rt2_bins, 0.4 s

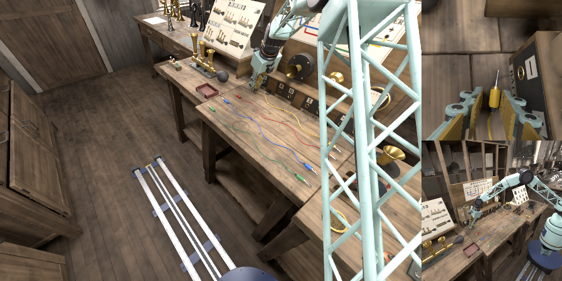R 1046 342 33, 33 15 -93, 72 -68 14, 30. Camera 53 239 603, 61 25 -75, 37 -93 0

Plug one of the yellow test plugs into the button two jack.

0 124 132 126 140 141 128 212
